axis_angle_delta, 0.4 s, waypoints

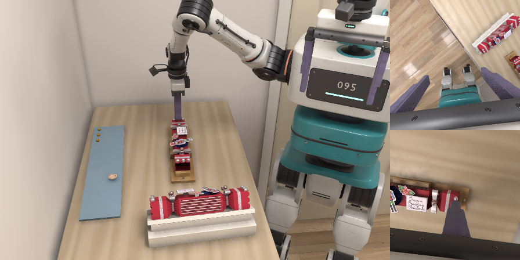R 57 -567 82, 0 0 -100, -86 -50 0, 0. L 372 -12 459, 0 0 -100, 0 -100 0, 128. Base. Camera 1179 25 856, -76 -35 -55, -42 91 0

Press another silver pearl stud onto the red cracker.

right position: 0.0 -0.1 0.3; rotation: 0.75 -0.65 -0.09 0.1; gripper: 0.0
left position: 0.0 -0.1 0.0
base: 0.0 0.0 0.0
